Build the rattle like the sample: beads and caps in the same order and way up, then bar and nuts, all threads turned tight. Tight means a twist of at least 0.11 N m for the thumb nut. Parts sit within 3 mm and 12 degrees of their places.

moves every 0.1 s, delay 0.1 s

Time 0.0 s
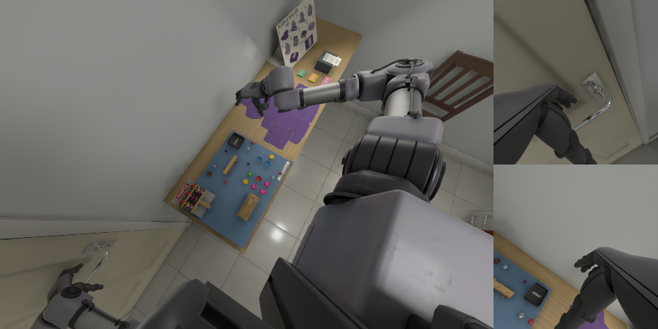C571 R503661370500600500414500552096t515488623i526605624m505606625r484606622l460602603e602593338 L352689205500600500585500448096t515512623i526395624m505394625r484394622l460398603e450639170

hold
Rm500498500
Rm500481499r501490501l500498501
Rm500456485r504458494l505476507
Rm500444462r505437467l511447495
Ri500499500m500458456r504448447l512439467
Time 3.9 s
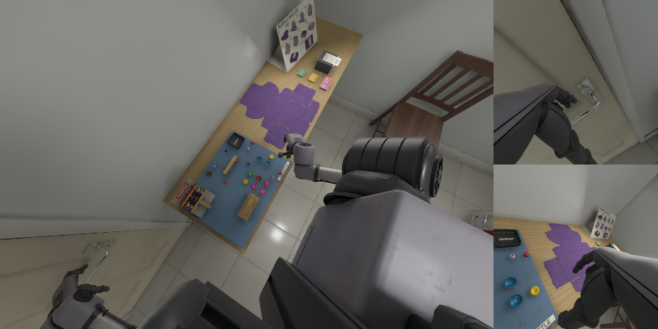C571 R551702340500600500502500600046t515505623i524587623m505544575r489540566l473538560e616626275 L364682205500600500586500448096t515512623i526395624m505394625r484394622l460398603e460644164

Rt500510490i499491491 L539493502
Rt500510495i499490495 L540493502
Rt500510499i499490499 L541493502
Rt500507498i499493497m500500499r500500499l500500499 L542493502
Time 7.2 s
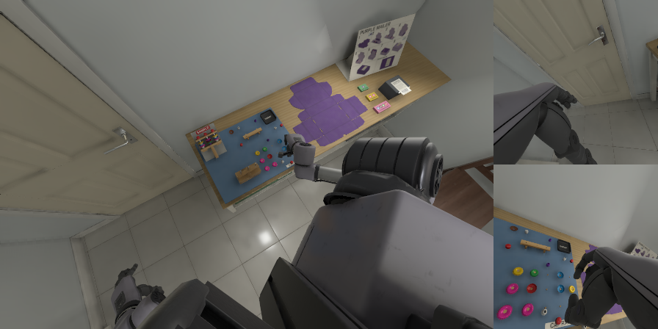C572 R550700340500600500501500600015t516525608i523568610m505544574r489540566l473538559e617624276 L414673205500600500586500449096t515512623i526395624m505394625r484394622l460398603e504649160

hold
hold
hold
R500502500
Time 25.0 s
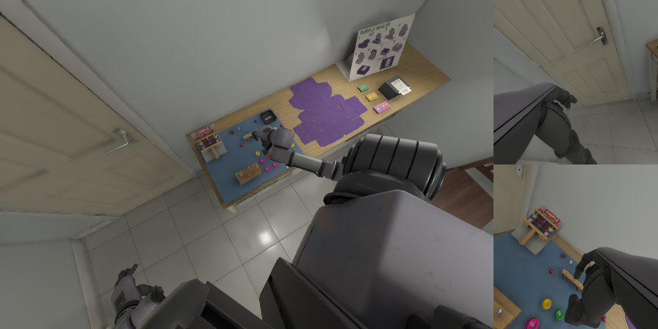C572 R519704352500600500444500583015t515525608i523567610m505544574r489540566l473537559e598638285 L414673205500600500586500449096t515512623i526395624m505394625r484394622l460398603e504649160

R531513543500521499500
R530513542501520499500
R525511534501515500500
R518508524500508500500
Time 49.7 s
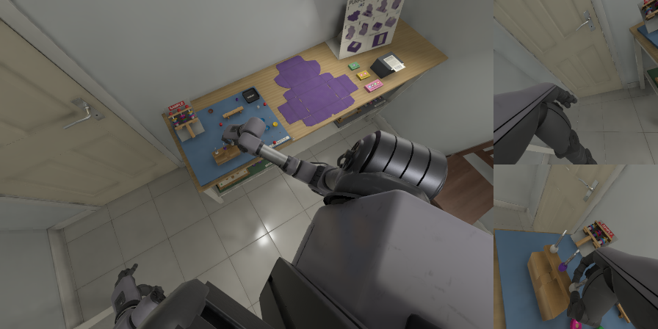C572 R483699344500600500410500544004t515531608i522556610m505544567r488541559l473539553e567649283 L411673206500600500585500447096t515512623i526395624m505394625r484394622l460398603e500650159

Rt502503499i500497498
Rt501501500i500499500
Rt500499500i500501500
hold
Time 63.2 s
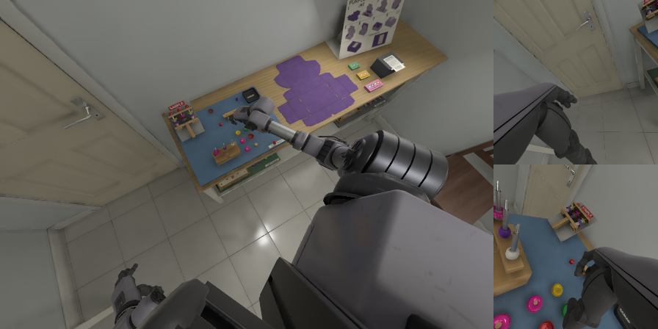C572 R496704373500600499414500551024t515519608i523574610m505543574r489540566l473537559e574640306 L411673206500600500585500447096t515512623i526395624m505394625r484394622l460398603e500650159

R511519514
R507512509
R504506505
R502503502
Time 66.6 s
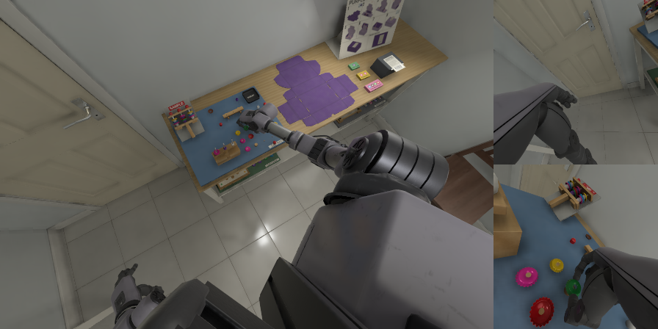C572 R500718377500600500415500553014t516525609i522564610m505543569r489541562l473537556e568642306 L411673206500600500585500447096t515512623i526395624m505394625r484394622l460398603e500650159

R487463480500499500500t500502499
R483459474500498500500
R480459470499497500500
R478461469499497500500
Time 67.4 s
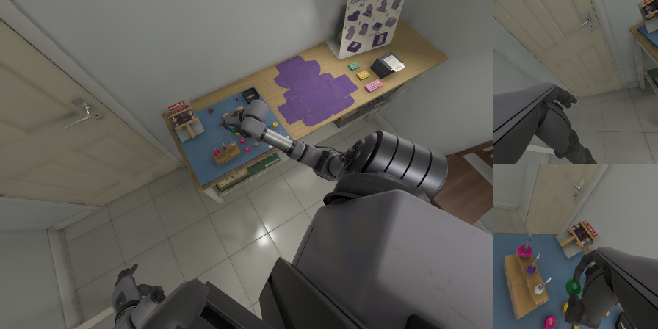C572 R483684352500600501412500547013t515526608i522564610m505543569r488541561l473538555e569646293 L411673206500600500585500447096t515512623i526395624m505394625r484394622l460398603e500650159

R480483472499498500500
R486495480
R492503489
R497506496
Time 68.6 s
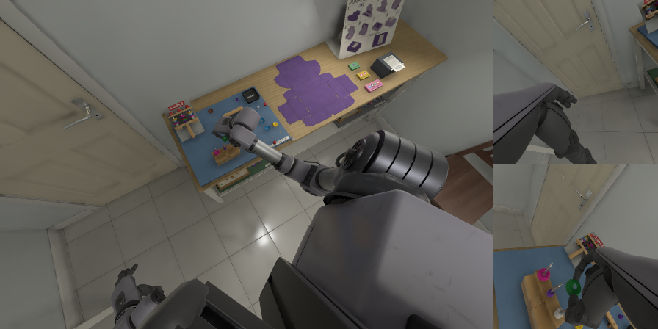C572 R476682343500600500411500546013t515526608i522564610m505543569r488541561l473538555e560650284 L411673206500600500585500447096t515512623i526395624m505394625r484394622l460398603e500650159

R497501495
R495503490
R494504489
R495505492
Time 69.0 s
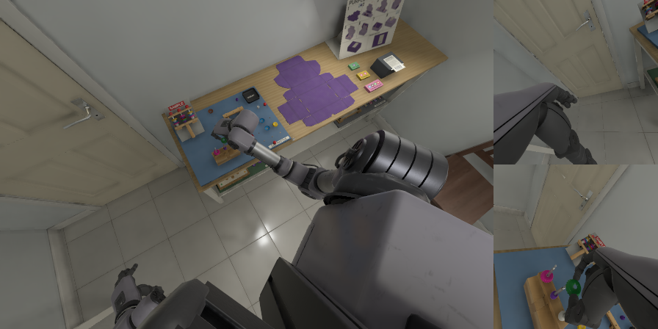C572 R475682340500600500411500546013t515526608i522564610m505543569r488541561l473538555e558650281 L411673206500600500585500447096t515512623i526395624m505394625r484394622l460398603e500650159

R497506496
R499507498
R500508500
R500509500
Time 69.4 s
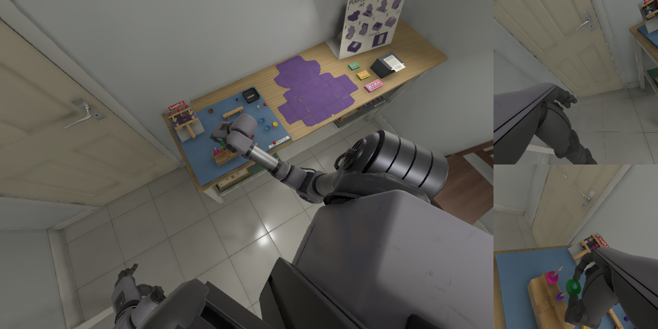C572 R474686338500600500411500546013t515526608i522564610m505543569r488541561l473538555e557651278 L411673206500600500585500447096t515512623i526395624m505394625r484394622l460398603e500650159

R500509500
R500509500
R500508500
R500507500
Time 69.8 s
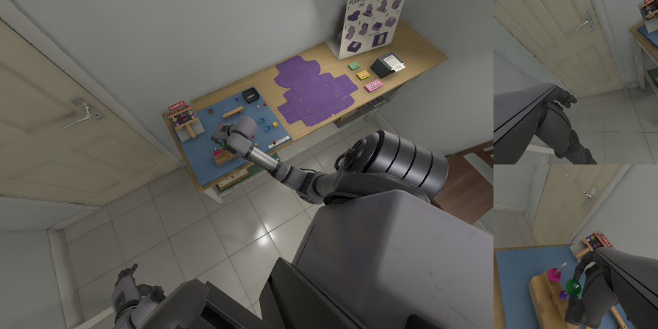C572 R474689338500600500411500546013t515526608i522564610m505543569r488541561l473538555e557651277 L411673206500600500585500447096t515512623i526395624m505394625r484394622l460398603e500650159

R500505500
hold
hold
hold
R500509500
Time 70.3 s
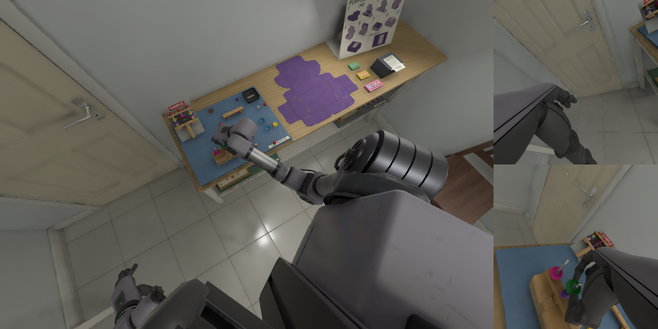C572 R473691338500600500411500546013t515526608i522564610m505543569r488541561l473538555e557651277 L411673206500600500585500447096t515512623i526395624m505394625r484394622l460398603e500650159

R500517500
R500517500
R500511500
R500505500
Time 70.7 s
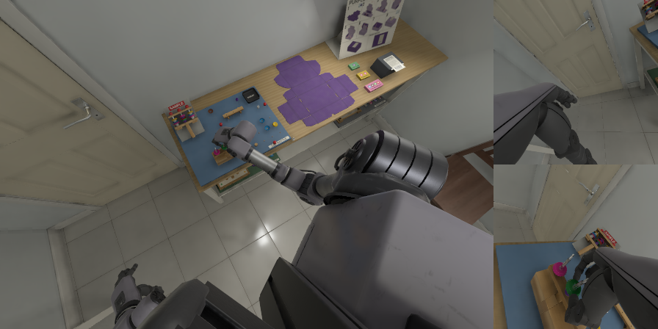C572 R474696338500600500411500546013t515526608i522564610m505543569r488541561l473538555e557651276 L411673206500600500585500447096t515512623i526395624m505394625r484394622l460398603e500650159

hold
hold
Rt499501500i500498499
Rt500501500i500499500
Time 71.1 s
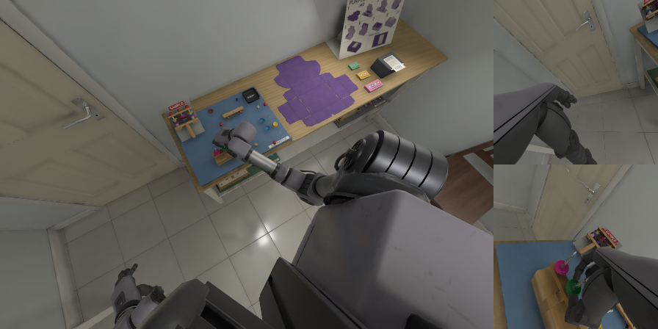C572 R474697338500600500411500546013t515526608i522564610m505543569r488541561l473538555e557651276 L411673206500600500585500447096t515512623i526395624m505394625r484394622l460398603e500650159

Rt500499500i500501500
hold
Rt500499500i500501500
Rt500498500i500501500
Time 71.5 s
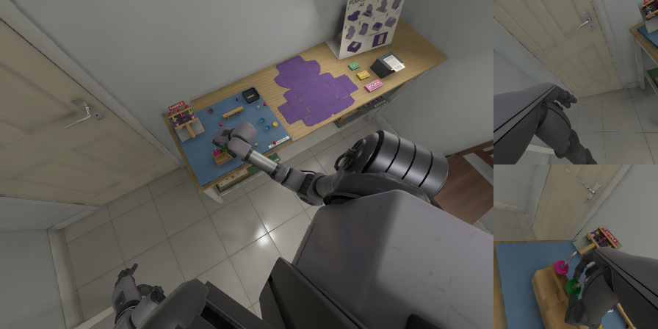C572 R474697338500600500411500546015t515525609i523565610m505543569r488541561l473538555e557651276 L411673206500600500585500447096t515512623i526395624m505394625r484394622l460398603e500650159

Rt500496500i500503500
Rt501493501i501508500m500500502r500500502l500500501
Rt501495500i501508499m500500503r500499503l500499503
Rt500498499m500500504r500499504
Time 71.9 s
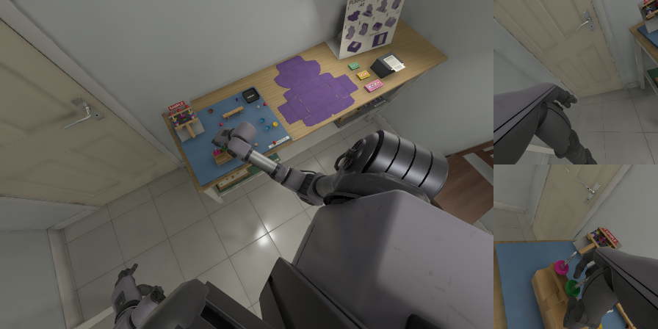C572 R474697338500600500411500546023t515519609i523571611m505543570r489541562l473538556e557651276 L411673206500600500585500447096t515512623i526395624m505394625r484394622l460398603e500650159

Rt500501499i500502499m500500503l500499503
Rm500500502r500500502
Rl500500501
Rm500500501
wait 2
R500499500
R500497500
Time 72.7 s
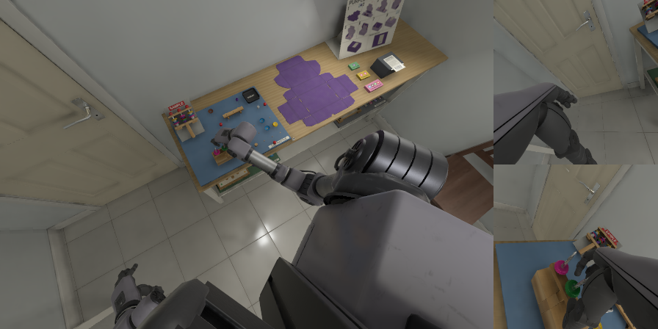C572 R474697338500600500411500546025t516519608i523574609m505543574r489540566l473537559e557651276 L411673206500600500585500447096t515512623i526395624m505394625r484394622l460398603e500650159

R500495500
R500490500
R501483501
R503473503
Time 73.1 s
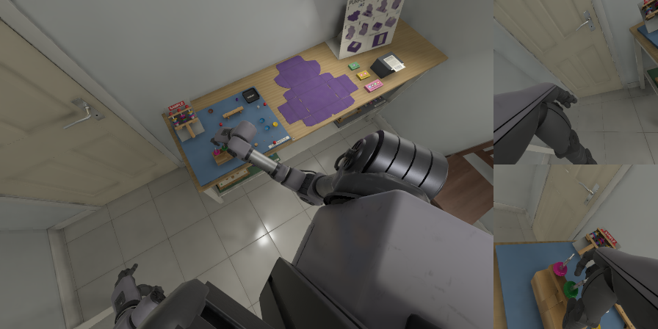C572 R474694338500600500411500546025t516519608i523574609m505543574r489540566l473537559e557651277 L411673206500600500585500447096t515512623i526395624m505394625r484394622l460398603e500650159

R506465507
R516472517
R526487526
R530510529
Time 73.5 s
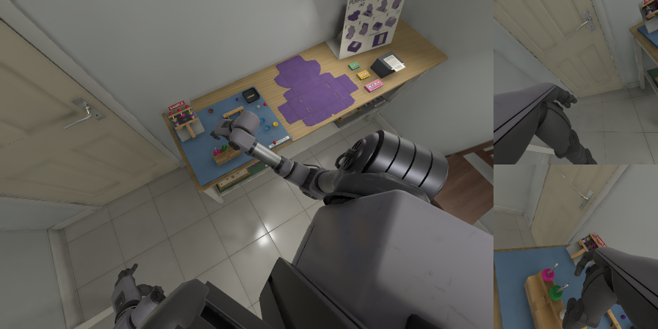C572 R477683342500600500411500546025t516519608i523574609m505543574r489540566l473537559e561650283 L411673206500600500585500447096t515512623i526395624m505394625r484394622l460398603e500650159

R528528527
R525539525
R523544523
R518543518
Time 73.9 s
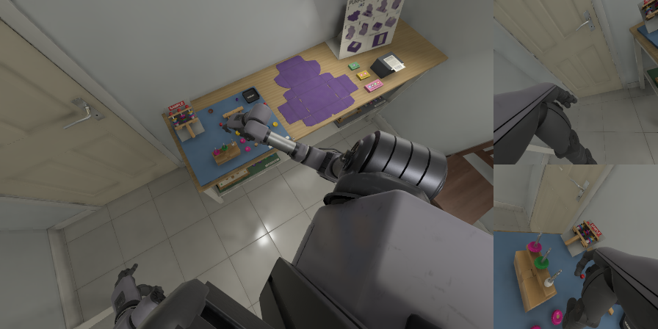C572 R489692354500600500411500545025t516519608i523574609m505543574r489540566l473537559e576644295 L411673206500600500585500447096t515512623i526395624m505394625r484394622l460398603e500650159

R514538513
R509530508
R505521504
R501512501
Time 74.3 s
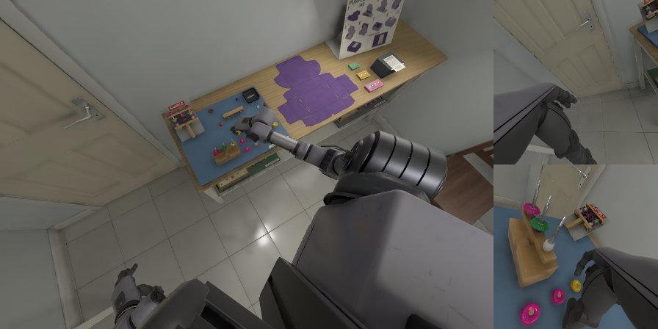C572 R496709360500600500411500546025t516519608i523574609m505543574r489540566l473537559e576644296 L411673206500600500585500447096t515512623i526395624m505394625r484394622l460398603e500650159

R500507501
hold
hold
hold
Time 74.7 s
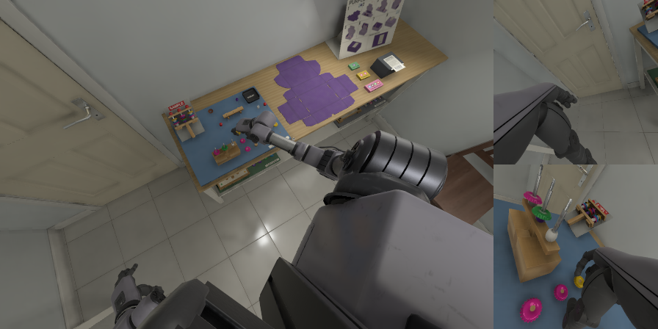C572 R496712360500600500411500546025t516519608i523574609m505543574r489540566l473537559e575644296 L411673206500600500585500447096t515512623i526395624m505394625r484394622l460398603e500650159

R500500499
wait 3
R499507498
R498514496
R498517496
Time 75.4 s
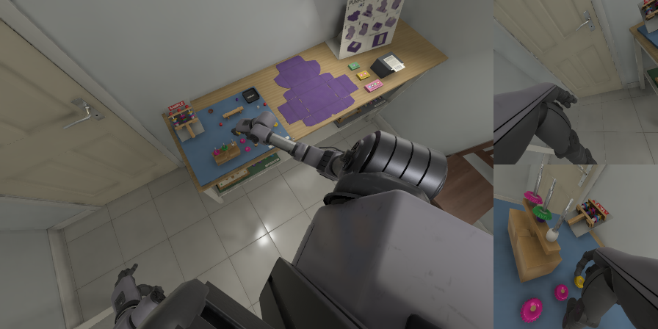C572 R496713360500600500411500546025t516519608i523574609m505543574r489540566l473537559e574644295 L411673206500600500585500447096t515512623i526395624m505394625r484394622l460398603e500650159

R500516498
R500513499
R500510499
R500507500
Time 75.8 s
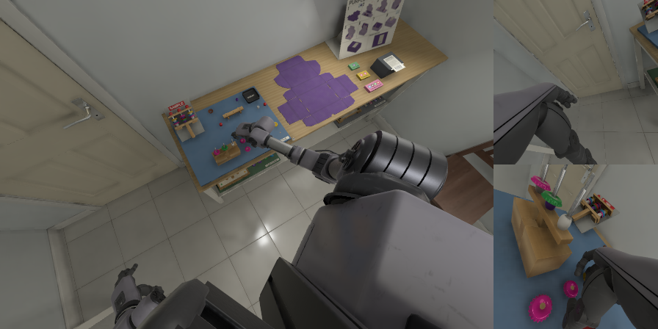C572 R495720359500600500411500546025t516519608i523574609m505543574r489540566l473537559e570646293 L411673206500600500585500447096t515512623i526395624m505394625r484394622l460398603e500650159

R500504500
R500502500
hold
hold
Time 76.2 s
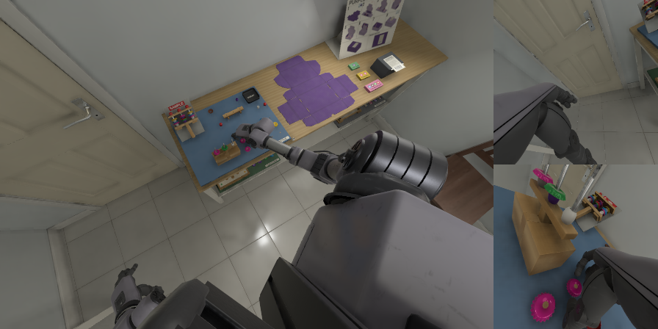C572 R495722359500600500411500546025t516519608i523574609m505543574r489540566l473537559e570646293 L411673206500600500585500447096t515512623i526395624m505394625r484394622l460398603e500650159

hold
Rt500504500i500497500
Rt500505500i500495500
Rt500505500
Ri500495500
Ri500495500
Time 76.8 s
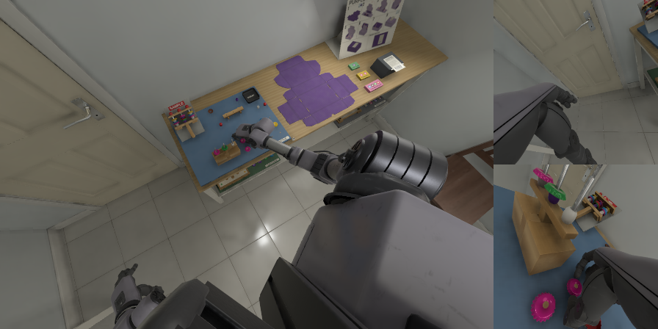C572 R495722359500600500411500546018t516524608i523569609m505543574r489540566l473537559e570646293 L411673206500600500585500447096t515512623i526395624m505394625r484394622l460398603e500650159

Rt500501500i500495500
Rt500502500i500495500
Rt500499500i500499500
Rt500501499i500499499m500500498r500500499l500500499
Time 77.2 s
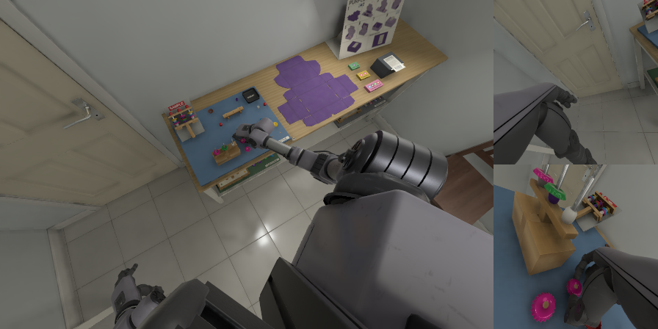C572 R495722359500600500411500546014t516525608i523565610m505543574r489540566l473537559e570646293 L411673206500600500585500447096t515512623i526395624m505394625r484394622l460398603e500650159

Rm500500497r500500497l500500498
R500499500t500503499i500497499m500500497l500500497
R500496500m500500497r500500497
R500491500m500500497r500501498l500501498
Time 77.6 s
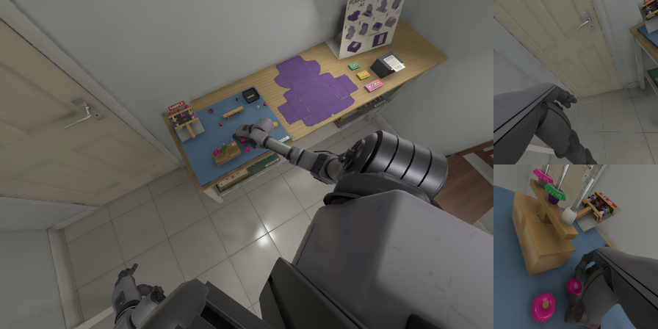C572 R495722358500600500411500546014t515525608i522564609m505543571r489540563l473537557e570646293 L411673206500600500585500447096t515512623i526395624m505394625r484394622l460398603e500650159

R500486500r500501498
R498476499l500501499
R496463496500499500500
R493453492
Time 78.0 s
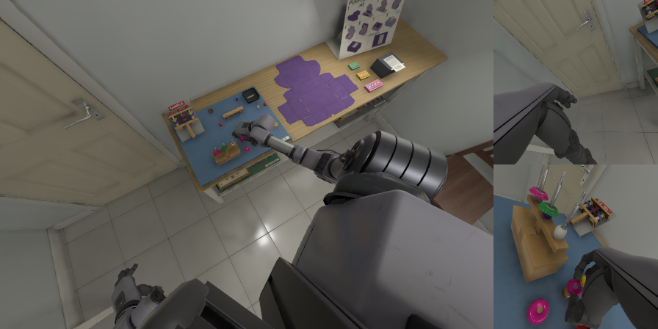C572 R495713358500600500411500545013t515526608i522564609m505543568r488541561l473538555e573645294 L411673206500600500585500447096t515512623i526395624m505394625r484394622l460398603e500650159

R490448490500498500500
R487449487
R485452486
R486463486499499500500
